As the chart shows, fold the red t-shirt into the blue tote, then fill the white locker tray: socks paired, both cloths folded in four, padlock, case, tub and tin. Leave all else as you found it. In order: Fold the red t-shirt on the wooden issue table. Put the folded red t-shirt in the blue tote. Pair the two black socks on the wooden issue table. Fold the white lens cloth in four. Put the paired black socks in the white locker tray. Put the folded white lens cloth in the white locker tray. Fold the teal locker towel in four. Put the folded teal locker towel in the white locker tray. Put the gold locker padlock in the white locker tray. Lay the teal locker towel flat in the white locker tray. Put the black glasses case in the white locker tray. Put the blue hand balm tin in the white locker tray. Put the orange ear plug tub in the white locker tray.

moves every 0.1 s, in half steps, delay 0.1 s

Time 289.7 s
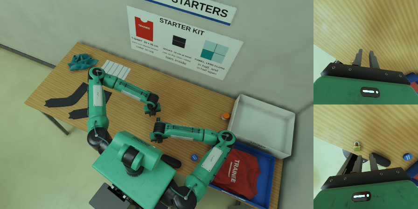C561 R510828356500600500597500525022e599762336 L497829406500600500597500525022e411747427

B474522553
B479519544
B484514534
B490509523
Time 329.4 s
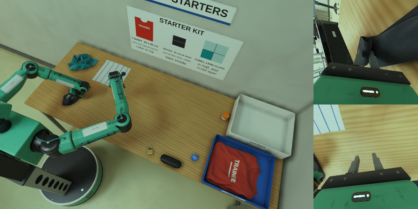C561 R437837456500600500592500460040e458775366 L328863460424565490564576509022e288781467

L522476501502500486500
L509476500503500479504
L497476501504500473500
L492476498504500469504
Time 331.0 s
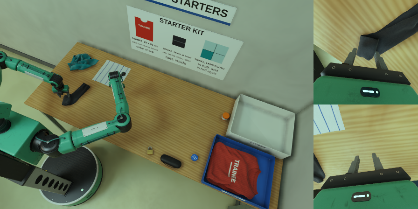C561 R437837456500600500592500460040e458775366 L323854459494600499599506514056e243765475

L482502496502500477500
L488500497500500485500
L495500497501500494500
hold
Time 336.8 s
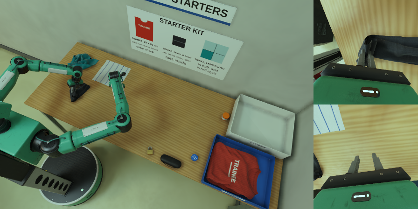C561 R437837456500600500592500460040e458774366 L337857470460585466566552554007e273776472

L514514513483480518500
L514518513483480518500
L512522512483480517500
L509518509487484514500
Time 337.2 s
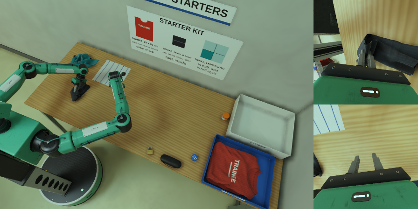C561 R437837456500600500592500460040e458774366 L341860474456574450549567556007e284785468

L505512504489490508500
hold
L496500500499498502500
L496498500
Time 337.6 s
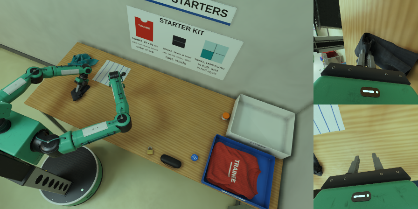C561 R437837456500600500592500460040e458774366 L343863475456567440540574554007e291792464

hold
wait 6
L497498496500500500517
hold
hold
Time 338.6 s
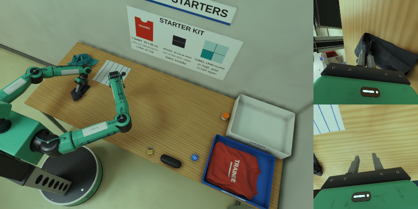C561 R437837456500600500592500460040e458774366 L343863475456567440540574554007e291792464

L496498498
hold
hold
hold
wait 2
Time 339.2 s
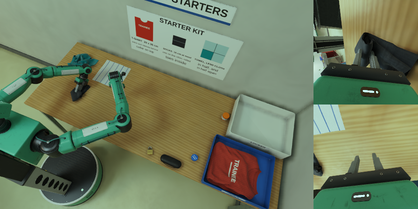C561 R437837456500600500592500460040e458774366 L343863475456567440539574554024e291792464

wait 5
L501492503501500498500
L507486510504500495500
L513478519507500494500
L515474525511500492504
L511474518517500488500e493464510
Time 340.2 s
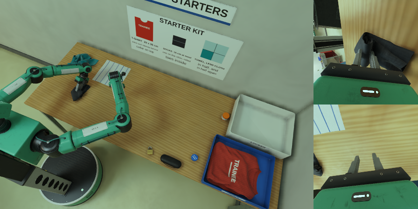C561 R437837456500600500592500460040e458774366 L345860478457569442541572556024e292790464

L503474508520500485505
L497474501524500482500
L496476498527500480505
L497476496527500480500
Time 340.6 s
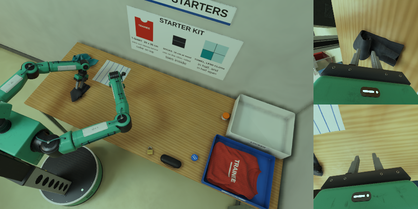C561 R437837456500600500592500460040e458775366 L346856480464580453548559565033e285781468

L495478496527500480506
L493482492527500480500
L490488489527498480506e444458511
L489494486527498480500
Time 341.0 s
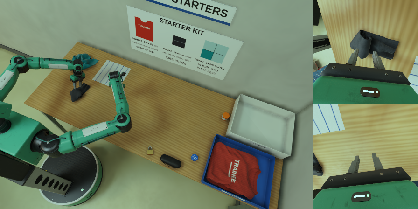C561 R437837456500600500592500460040e458775366 L346852480477593470555537575044e272771473

L487496485527500480505
L486498482525500479500
L486498482525500481503
L488498488520500485500
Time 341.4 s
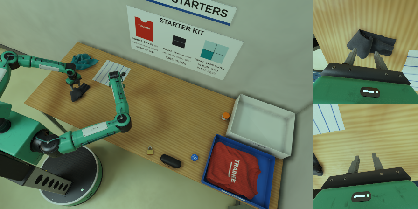C561 R437837456500600500592500460040e458775366 L344851477492599489559514580055e261764474

L493498490513500491500
L495498496507500494500
L497498496
hold
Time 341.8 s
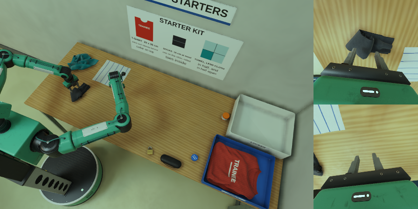C561 R437837456500600500592500460040e458775366 L343851475500600500559500581058e256761474

hold
L503500508
L511504518497500501496
L522510534496500503500
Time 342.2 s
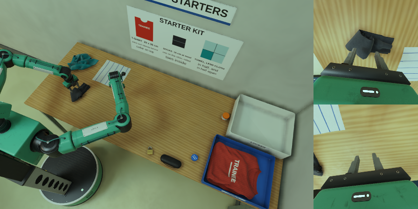C561 R437837456500600500592500460040e458775366 L343851476500600500559500581058e256761474

L527512546496500503495e538522498
L531514552497500501500e546524497
L533512553497500501500e546526495
L532512555496500503500e552532493
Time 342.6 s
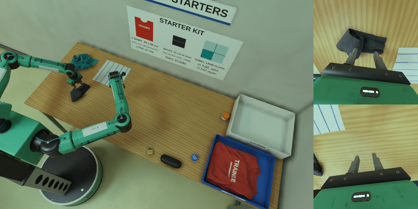C561 R437837456500600500592500460040e458775366 L349854485498600498559503581052e263765474

L531514552496500503496e553538491
L526520543e546536491
L519528531500500500500e541534493
L508532517500500500500
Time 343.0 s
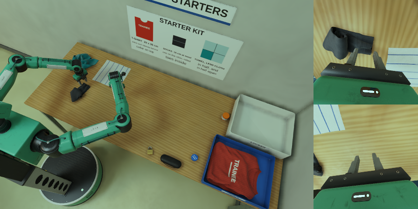C561 R437837456500600500592500460040e458775366 L356857495496600495559507580048e272771472

L500538504
L497538501
L496534498
L496528498
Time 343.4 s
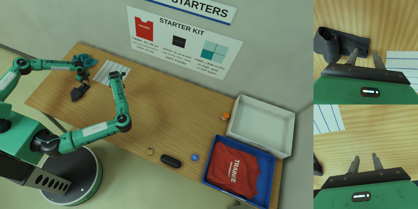C561 R437837456500600500592500460040e458775366 L357865497496600494559507580048e276777472

L496522498
L498516499
L498508499
L496506498500500500497
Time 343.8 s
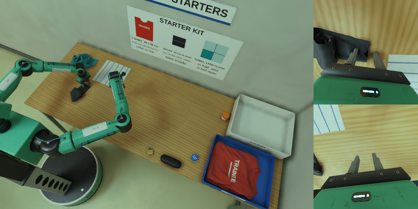C561 R437837456500600500592500460040e458775366 L357870498496600494559507581048e277780471

L498506499500500500497
L498506499
hold
hold
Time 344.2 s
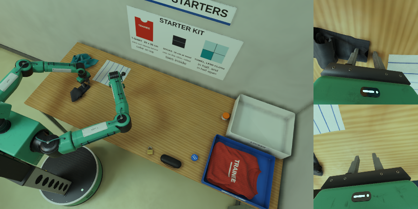C561 R437837456500600500592500460040e458775366 L357870497495600494559508580045e277781471

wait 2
L495506496500500500493
L493506492500500500484
L491506491499500502500
L491508491497500501490
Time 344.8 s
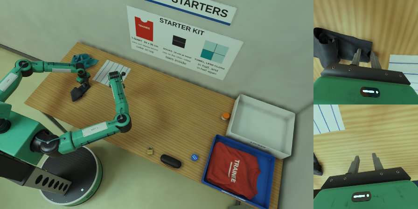C561 R437837456500600500592500460040e458775366 L356870497495600493559508580029e277780471

L490506489495500502500
L490508489494500504490
L491506487493500506500
L491508487490500507495
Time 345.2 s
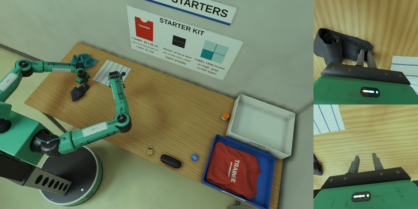C561 R437837456500600500592500460040e458775366 L355870495492599490558513580010e277781471

L490506489489500508490e521510492
L492506489489502508500
hold
hold
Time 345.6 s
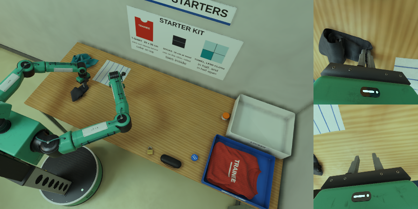C561 R437837456500600500592500460040e458775366 L354870494487598483558521579004e280781470

hold
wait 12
L494500493501500498500
L493494492504500495500
L493482492511500492500
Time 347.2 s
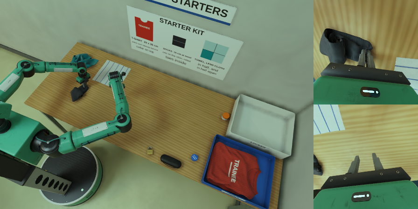C561 R437837456500600500592500460040e458775366 L354869493488598484558520579004e280781470

L491470491516500490500
L490462489519500487500
L489464486520500485500
L488468483521500483500
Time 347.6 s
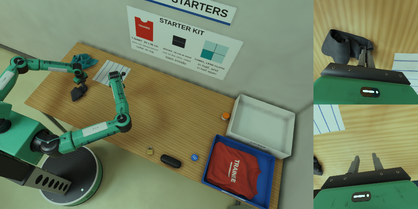C561 R437837456500600500592500460040e458775366 L352864492496600496559506580004e271775473

L484470482522500481500e453458507
L483472479525500481500e456456504
L481474478525500481500
L481480475524500482500
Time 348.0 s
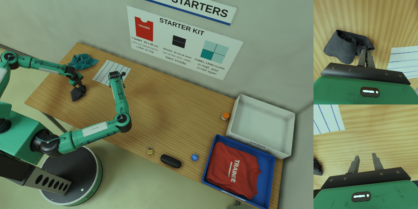C561 R437837456500600500592500460040e458775366 L350858488509599513559485579004e261765474

L481486475524500482500
L480494473524500482500e459502503
L480498471525500481500e454532505
L480502471525500481500e442566506
